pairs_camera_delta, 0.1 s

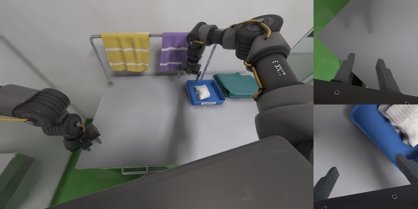R 213 -174 732, -1 62 79, 87 38 -30, 110. L -301 193 500, -1 62 79, 76 -51 41, 42. Base. Head -15 52. Camera 1398, 0 -61 -79

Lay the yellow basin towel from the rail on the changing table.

R: position x=-1 y=-1 z=+0 | L: position x=+0 y=+0 z=+0 rotation rx=+0.1 ry=+0.0 rz=+0.0 | base forward=+2 left=+0 turn_left=-4.0
